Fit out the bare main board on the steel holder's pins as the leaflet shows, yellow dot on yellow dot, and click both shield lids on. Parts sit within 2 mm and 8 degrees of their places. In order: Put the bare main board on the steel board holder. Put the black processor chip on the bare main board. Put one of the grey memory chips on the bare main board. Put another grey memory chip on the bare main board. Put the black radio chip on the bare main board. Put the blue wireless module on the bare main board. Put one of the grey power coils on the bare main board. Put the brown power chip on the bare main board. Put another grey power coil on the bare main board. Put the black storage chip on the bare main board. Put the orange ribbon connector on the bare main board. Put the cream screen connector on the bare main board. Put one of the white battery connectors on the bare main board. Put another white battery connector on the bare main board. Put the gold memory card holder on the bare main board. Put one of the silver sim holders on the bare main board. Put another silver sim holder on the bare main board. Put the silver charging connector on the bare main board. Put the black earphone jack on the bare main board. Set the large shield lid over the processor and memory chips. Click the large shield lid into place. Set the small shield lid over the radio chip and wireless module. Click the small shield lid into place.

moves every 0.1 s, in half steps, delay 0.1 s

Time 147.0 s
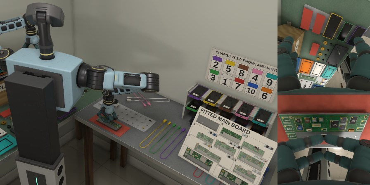C532 R470771597495600493582500443000t519492609i519509609m481508608r481492608e527678563 L349698661500600500597500475112t519566631i519434631m481434631r481566631e293655611

R500518498
R500524498500502500500
R500522498
R500516498
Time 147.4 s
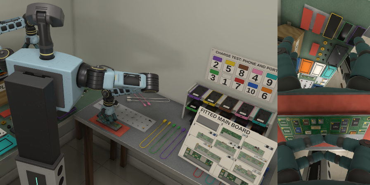C532 R470775597495600493582500442000t519492609i519509609m481508608r481492608e526680564 L349698661500600500597500475112t519566631i519434631m481434631r481566631e293655611

R500512498i500499499
hold
Rt500499500i500501500m500501500r500499500
Rt500498500i500502500m500502500r500498500
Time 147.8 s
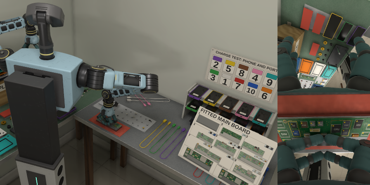C532 R470776597495600493582500442001t519492609i519509609m481508608r481492608e526681564 L349698661500600500597500475112t519566631i519434631m481434631r481566631e293655611

hold
Ri500501500
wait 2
R500494498m500500501
R502488498t500498500i500501500m500502501r500498501
R504484498500502500500
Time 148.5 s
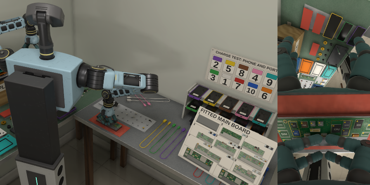C532 R470776597495600493582500442004t519490609i519510609m481510609r481490608e526680564 L349698661500600500597500475112t519566631i519434631m481434631r481566631e293655611

R508484498500508500500
R514486498500518500500m500501500r500499500
R518490498500530500500
R524490499500538500500
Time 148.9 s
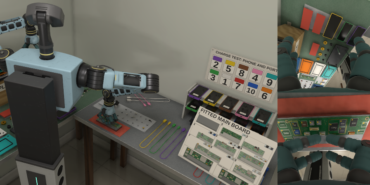C532 R471773597495600493578500437007t519488609i519511609m481511609r481489609e527679561 L349698661500600500597500475112t519566631i519434631m481434631r481566631e293655611

R528492499500544500500e511486474
R536492499500546500500
R542492499500546500500
R548492499500546500500
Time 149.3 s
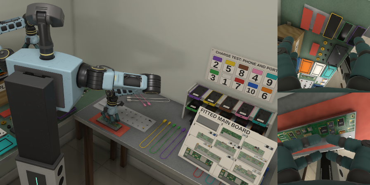C532 R476772597493600495560500420007t519488609i519511609m481512609r481488609e529677556 L349698661500600500597500475112t519566631i519434631m481434631r481566631e293655611

R554494497500546498500
R558496498500546498500
R560498498500546500500
R562498500500546500500
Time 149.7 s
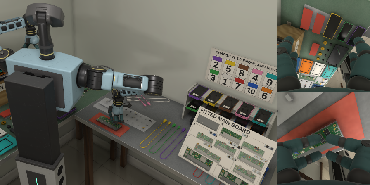C532 R485771597492600497536500407007t519488609i519511609m481512609r481488609e530675548 L349698661500600500597500475112t519566631i519434631m481434631r481566631e293655611

R566498500500546500500
R566498500500546498500
R568500498500548498500
R566500498500548498500
